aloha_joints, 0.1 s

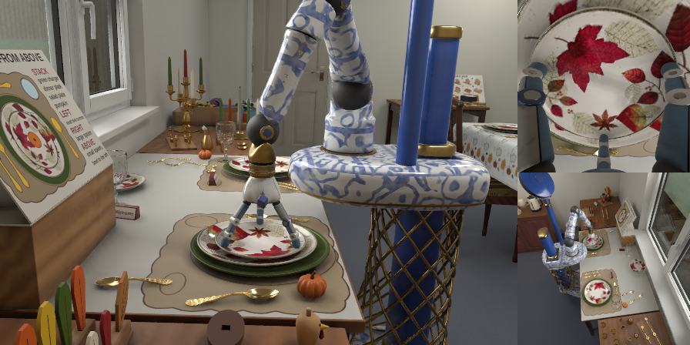R joints -67 43 -21 121 -140 -22 -137, 308 288 37, 0 0 -100, 87 -49 0, 142, tips 0 -91 142, 79 46 142, -81 47 141. Torso joints 556. Base. Camera 319 1305 457, 0 -97 -25, -100 0 2
[-1.172, 0.756, -0.359, 2.120, -2.443, -0.383, -2.388, 1.00, 0.000, -0.091, 0.142, 0.079, 0.046, 0.142, -0.081, 0.047, 0.141, 0.556, 0.000, 0.000, 0.000]

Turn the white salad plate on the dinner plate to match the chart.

[-1.133, 0.762, -0.323, 2.105, -2.496, -0.371, -2.498, 1.00, 0.000, -0.092, 0.142, 0.082, 0.036, 0.144, -0.071, 0.041, 0.148, 0.556, 0.000, 0.000, 0.000]
